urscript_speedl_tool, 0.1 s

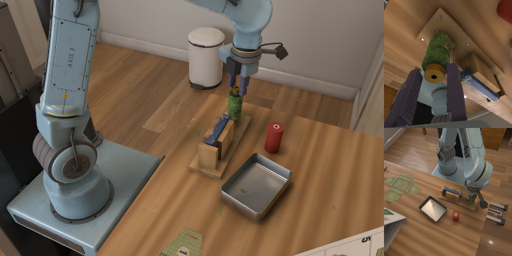R 115 476 664, -1 100 0, 52 0 -86, 34. Camera 1419, -1 67 74, 100 1 0

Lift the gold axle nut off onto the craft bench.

speedl(in_tool([-0.006, -0.020, 0.005, 0.00, 0.00, 0.00]), a=5)
rq_move(147)
